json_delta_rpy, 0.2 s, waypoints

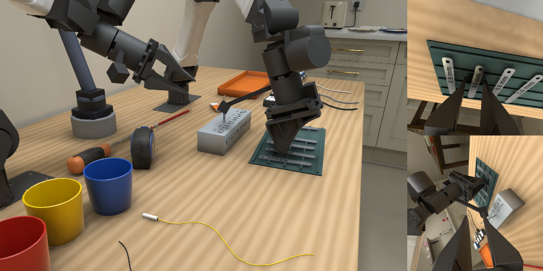R 265 -34 152, 75 47 -47, -38 -27 -88, 24. L 428 71 17, 37 1 -93, -3 100 0, 28. Camera 536 -546 292, -39 84 -38, 91 42 1

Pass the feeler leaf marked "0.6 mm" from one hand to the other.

{"right": {"position": {"x": 0.1, "y": 0.2, "z": 0.1}, "rotation": {"roll": 0.1, "pitch": 0.1, "yaw": -0.1}}, "left": {"position": {"x": 0.1, "y": -0.1, "z": -0.7}}}
